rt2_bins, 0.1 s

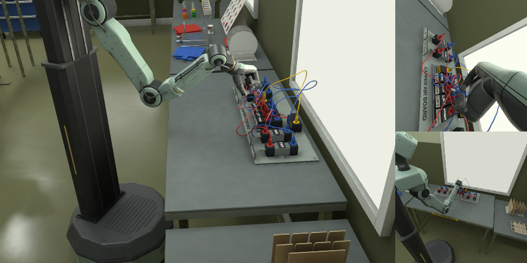R 658 215 158, 40 2 -92, 22 97 12, 0, tips 23 42 128, 25 66 130, 8 54 76, -13 51 68. Base. Camera 1142 -1300 906, -38 77 -51, 91 42 -4

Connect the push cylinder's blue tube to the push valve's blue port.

0 148 129 130 124 113 122 255 128 128 128 128 128 128 128 128 128 128 128 128 128 128 128
